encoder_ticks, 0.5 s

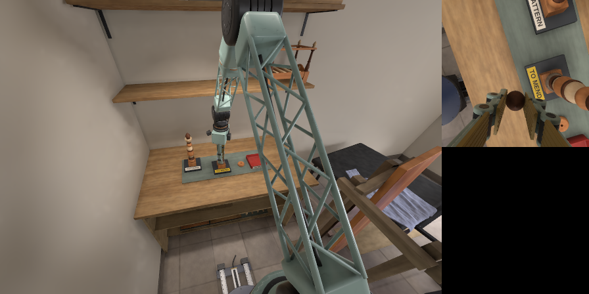R joints -2 45 105 -1 30 -61, 793 25 229, 0 -1 -100, 89 -45 0, 33. Torso joints 334. Base. Camera 63 191 934, 76 -17 -63, -22 -98 0
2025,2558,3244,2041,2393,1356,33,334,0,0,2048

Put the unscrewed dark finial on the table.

2017,2631,3285,2040,2276,1870,28,334,0,0,2048
